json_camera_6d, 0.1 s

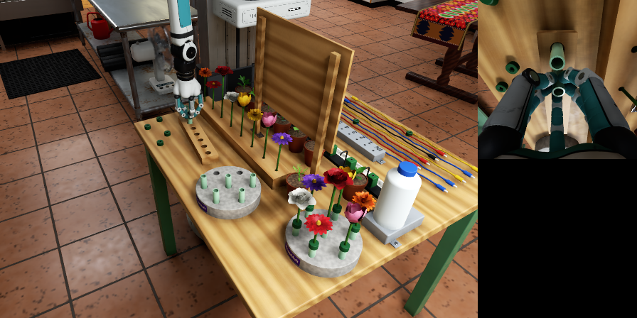R -190 -173 1369, -1 79 61, 86 32 -40, 13, tips 0 -13 146, 14 -4 147, 9 13 147, -9 11 147, -12 -4 146. Base. Camera 1578, 1 -79 -61
{"arm": {"position": [-0.190, -0.173, 1.369], "rotation": [0.516, -0.519, 0.681, 0.856, 0.324, -0.402], "gripper": 0.013, "thumb": [0.000, -0.013, 0.146], "index": [0.014, -0.004, 0.147], "middle": [0.009, 0.013, 0.147], "ring": [-0.009, 0.011, 0.147], "little": [-0.012, -0.004, 0.146]}, "base": [0.000, 0.000, 0.000]}

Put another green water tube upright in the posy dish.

{"arm": {"position": [-0.191, -0.174, 1.369], "rotation": [0.516, -0.519, 0.681, 0.856, 0.324, -0.402], "gripper": 0.000, "thumb": [0.000, -0.004, 0.142], "index": [0.001, 0.000, 0.139], "middle": [0.001, 0.001, 0.139], "ring": [0.000, 0.001, 0.139], "little": [-0.002, 0.000, 0.140]}, "base": [0.000, 0.000, 0.000]}
